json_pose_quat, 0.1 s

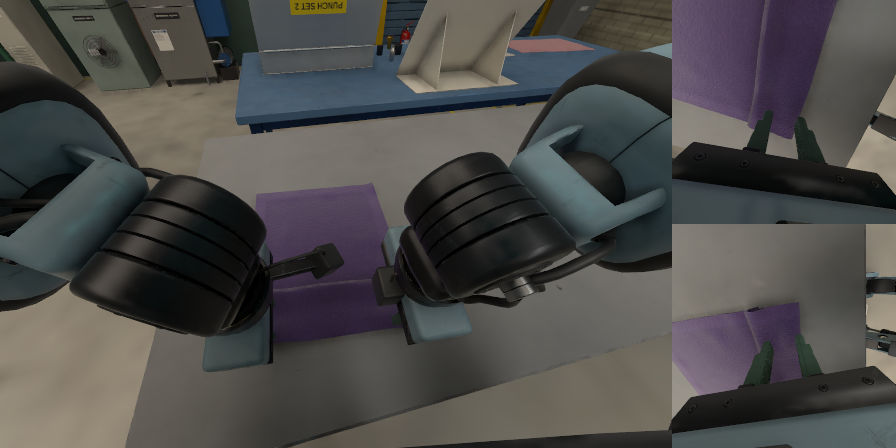R 367 -95 58, 19 2 -98, -98 -10 -19, 32. L 354 82 59, 20 2 -98, -98 -8 -20, 32. Base. Head -3 48. Camera 231 -4 379, 67 -3 -74, -5 -100 0
{"right": {"position": [0.367, -0.095, 0.058], "rotation": [0.071, -0.740, 0.666, -0.067], "gripper": 0.032}, "left": {"position": [0.354, 0.082, 0.059], "rotation": [0.075, -0.733, 0.673, -0.065], "gripper": 0.032}, "base": [0.000, 0.000, 0.000], "head": [-0.052, 0.840]}

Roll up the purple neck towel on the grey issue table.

{"right": {"position": [0.372, -0.094, 0.064], "rotation": [0.068, -0.740, 0.666, -0.064]}, "left": {"position": [0.359, 0.082, 0.065], "rotation": [0.069, -0.734, 0.673, -0.064]}}
